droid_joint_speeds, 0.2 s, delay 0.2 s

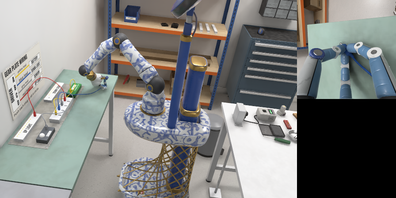R joints 34 50 23 96 -63 73 -32, 433 -290 863, -39 -56 -73, 41 61 -68, 7, tips 0 -11 146, 12 3 145, -11 2 145. Torso joints 528. Base. Camera 44 1389 1895, 3 -84 -55, -99 -9 9

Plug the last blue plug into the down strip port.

[0.03, -0.14, 0.03, 0.02, 0.07, 0.06, -0.12, 1.00, 0.000, 0.000, 0.000, -0.015, -0.005, -0.014, 0.016, -0.005, -0.014, 0.000, 0.000, 0.000, 0.00]
